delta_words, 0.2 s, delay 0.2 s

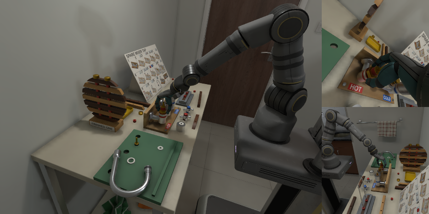R 37 400 687, 1 100 -1, -80 2 60, 34, tips 13 16 104, 20 63 105, 5 63 105. Base. Camera 493, 3 49 87, 100 -6 0

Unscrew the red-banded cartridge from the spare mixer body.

R left 2 up 2 away 1 tipaway 1 cw 47 open 1t500500500i500500500m500500500 B500500500
